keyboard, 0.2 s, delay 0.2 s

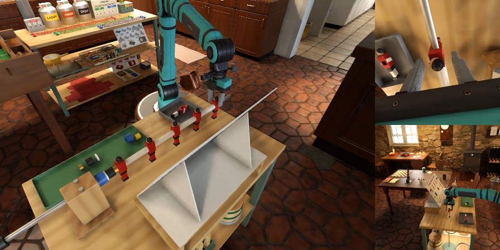R 120 523 747, 0 100 0, 70 0 -72, 47. Base. Camera 672, 0 66 75, 100 0 0

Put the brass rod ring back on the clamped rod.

> a43 r5 s21
